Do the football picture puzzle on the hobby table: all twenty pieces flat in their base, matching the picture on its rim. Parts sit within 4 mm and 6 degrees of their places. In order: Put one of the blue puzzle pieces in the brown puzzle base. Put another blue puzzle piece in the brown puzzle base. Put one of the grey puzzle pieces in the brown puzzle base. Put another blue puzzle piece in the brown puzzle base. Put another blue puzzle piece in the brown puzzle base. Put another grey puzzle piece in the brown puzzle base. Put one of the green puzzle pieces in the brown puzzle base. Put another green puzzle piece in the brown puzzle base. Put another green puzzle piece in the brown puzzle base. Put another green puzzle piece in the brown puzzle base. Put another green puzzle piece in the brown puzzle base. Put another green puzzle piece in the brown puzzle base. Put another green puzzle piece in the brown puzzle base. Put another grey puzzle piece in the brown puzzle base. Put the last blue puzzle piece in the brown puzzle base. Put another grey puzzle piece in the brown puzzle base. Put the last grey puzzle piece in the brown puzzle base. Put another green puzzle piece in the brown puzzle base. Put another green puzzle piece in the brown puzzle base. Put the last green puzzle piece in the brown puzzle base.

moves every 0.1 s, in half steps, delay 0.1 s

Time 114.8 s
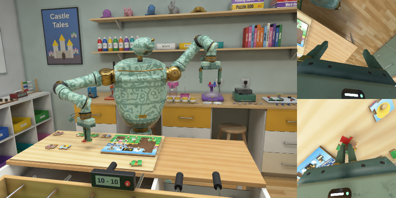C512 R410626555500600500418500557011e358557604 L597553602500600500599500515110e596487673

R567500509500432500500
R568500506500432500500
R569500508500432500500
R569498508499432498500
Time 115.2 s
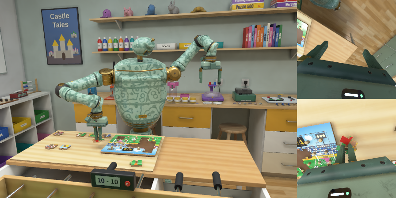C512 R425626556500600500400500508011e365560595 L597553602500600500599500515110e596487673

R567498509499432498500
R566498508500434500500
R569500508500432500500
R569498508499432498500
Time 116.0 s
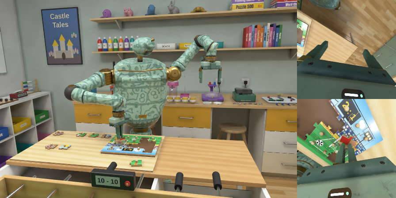C512 R456626559500600500445500417011e387560576 L597553602500600500599500515110e596487673

R567498509499432498500
R567498509500434500500
R569498508500432500500
R566498508500434500500
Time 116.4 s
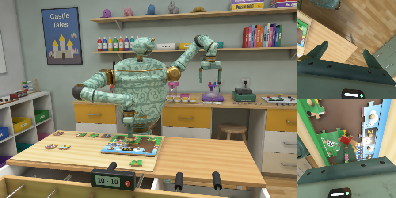C512 R471626561500600500494500400011e401557570 L597553602500600500599500515110e596487673

R559500508499442498500
R547504508499452498500
R534506503499466498500
R521510502502480499500
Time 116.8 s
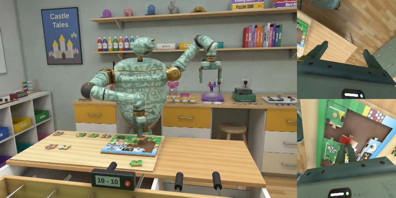C512 R484627562500600500538500408011e414555566 L597553602500600500599500515110e596487673

R508510501502490499500
R503506500
R500502500
R500500500498500501500
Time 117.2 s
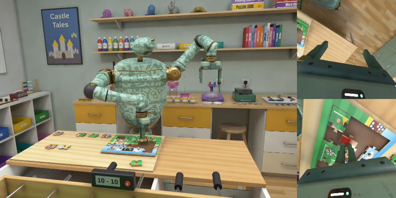C512 R487629562500600500547500412011e417556566 L597553602500600500599500515110e596487673

hold
hold
hold
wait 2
R500508503
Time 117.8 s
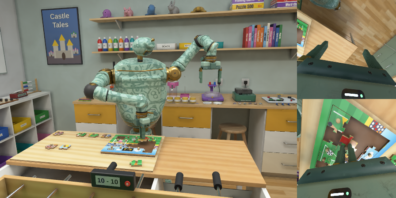C512 R487629562500600500547500412011e417556566 L597553602500600500599500515110e596487673

R500518503
R498522501
R500522500
R500518500
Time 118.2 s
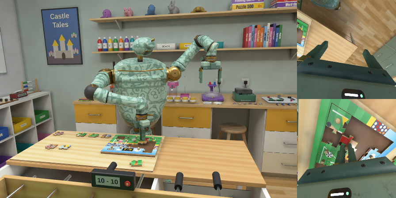C512 R487633562500600500547500412011e418558566 L597553602500600500599500515110e596487673

R498514501
R498508501
hold
hold
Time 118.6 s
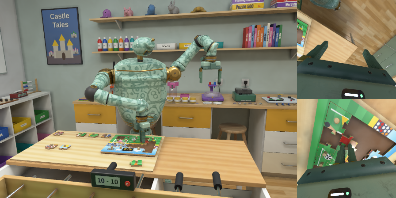C512 R487635562500600500547500412011e418560567 L597553602500600500599500515110e596487673

R500502500500500500523
hold
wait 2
R501496502
R500482500
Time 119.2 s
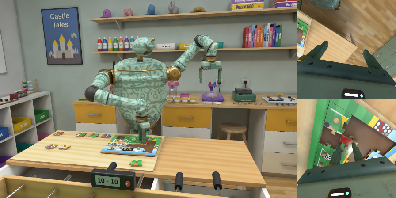C512 R487636562500600500547500412034e418560567 L597553602500600500599500515110e596487673

R496470501
R480468502
R458470500500502500500
R431480499500506500500
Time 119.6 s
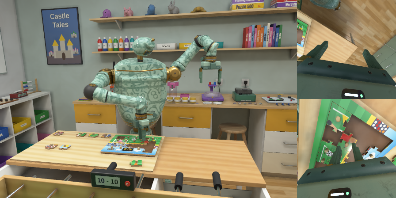C512 R485631562500600500547500412034e415557566 L598553602500600500599500515110e596487673

R410488500500508500500
R392496499500508500500
R384500498500508500500
R380500499501508502500
